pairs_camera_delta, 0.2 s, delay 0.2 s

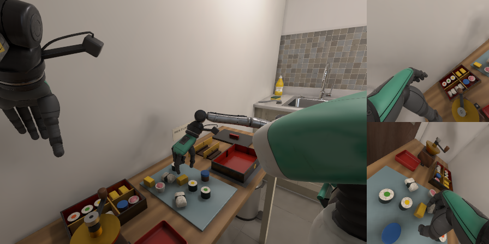R 7 191 709, 5 94 34, -79 25 -56, 33, tips 15 14 124, 15 80 125, 6 44 74, -10 40 66, -22 39 60. L -260 37 345, 4 94 35, 66 23 -71, 96, tips 15 12 123, 21 -106 124, 4 -106 125, -13 -107 122, -28 -104 102. Camera 488, -5 -94 -34

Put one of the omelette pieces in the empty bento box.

R: position x=-12 y=+4 z=-15 rotation rx=+0.0 ry=+0.1 rz=+0.1 grip=+1 thumb thumb_x=+0 thumb_y=+0 thumb_z=+0 index index_x=+0 index_y=+0 index_z=+0 middle middle_x=+0 middle_y=+0 middle_z=+0 ring ring_x=+0 ring_y=+0 ring_z=+0 little little_x=+1 little_y=+0 little_z=+0 | L: position x=+0 y=+0 z=+0
